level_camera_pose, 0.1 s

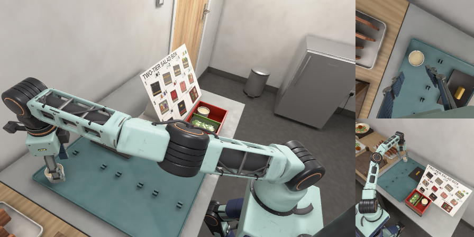R -295 574 405, -2 99 10, -23 -10 97, 70. Base. Camera 663, 8 64 76, 99 -12 0
R426644351498599510477490597070 B500500500

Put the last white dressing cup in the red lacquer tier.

R426644351498600509477490597070
